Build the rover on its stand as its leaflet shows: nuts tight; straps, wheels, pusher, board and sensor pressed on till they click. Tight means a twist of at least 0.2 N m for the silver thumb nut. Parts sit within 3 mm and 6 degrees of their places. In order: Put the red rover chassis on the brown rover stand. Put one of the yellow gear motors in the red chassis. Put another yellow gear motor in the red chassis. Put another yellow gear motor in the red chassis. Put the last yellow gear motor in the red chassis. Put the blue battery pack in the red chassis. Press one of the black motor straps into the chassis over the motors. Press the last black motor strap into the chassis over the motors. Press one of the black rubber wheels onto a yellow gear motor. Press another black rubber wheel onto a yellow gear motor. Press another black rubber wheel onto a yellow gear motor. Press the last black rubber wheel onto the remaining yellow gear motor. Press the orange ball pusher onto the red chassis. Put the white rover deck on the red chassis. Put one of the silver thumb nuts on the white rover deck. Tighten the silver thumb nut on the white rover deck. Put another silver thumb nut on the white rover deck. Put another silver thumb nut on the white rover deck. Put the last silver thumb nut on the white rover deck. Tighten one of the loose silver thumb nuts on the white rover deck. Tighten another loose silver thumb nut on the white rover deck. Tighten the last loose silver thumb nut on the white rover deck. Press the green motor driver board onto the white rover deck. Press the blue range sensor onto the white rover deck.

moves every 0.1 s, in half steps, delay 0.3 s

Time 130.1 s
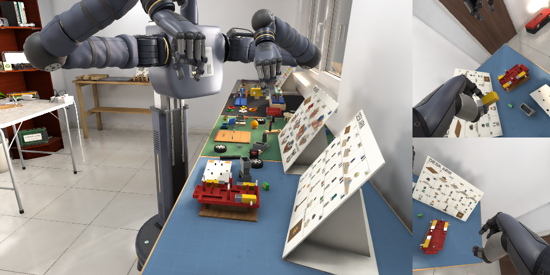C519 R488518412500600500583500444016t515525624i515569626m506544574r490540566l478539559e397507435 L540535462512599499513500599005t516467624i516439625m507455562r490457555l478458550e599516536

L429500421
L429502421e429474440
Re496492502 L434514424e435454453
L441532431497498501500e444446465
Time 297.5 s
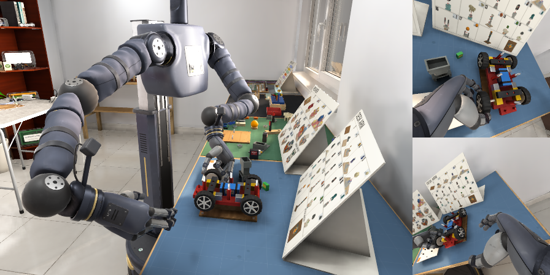C519 R470587386532544584585526454069t515504624i524588626m506588625r490540566l478539559e417534427 L504602450455556430415450516031t514485624i515421625m506455563r490457556l478458550e545568556

L497498489503498499500
L495498485503498499500
L498500485
L498500485
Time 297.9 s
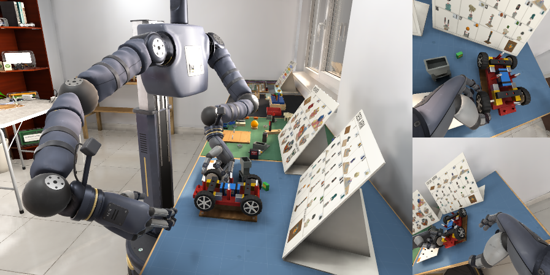C519 R470587386532544584585526454069t515504624i524588626m506588625r490540566l478539559e417534427 L503601449455556431415450515031t514485624i515422625m506455563r490457556l478458550e544567555

L499500486
L498500487t505466491i504533491
L497502489
hold
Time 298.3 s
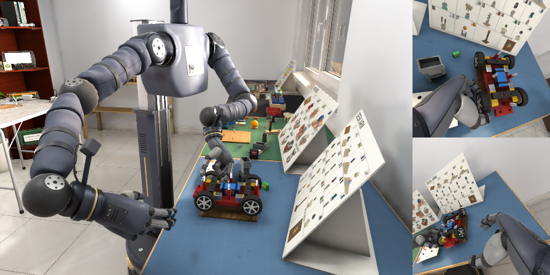C519 R470587386532544584585526454069t515504624i524588626m506588625r490540566l478539559e417534427 L503602446456557431415450514032t514485624i515422625m506455563r490457556l478458550e542567552

hold
L500500496t504465490i502534490
L502500501
L501500506
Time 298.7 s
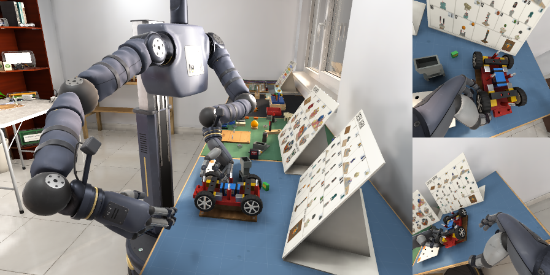C519 R470586386532544584585526454069t515504624i524588626m506588625r490540566l478539559e417534427 L503602445456557431415450513032t515485624i517422625m506455563r490457556l478458550e541567551

L503502511
Lt504466491i505533492
hold
hold
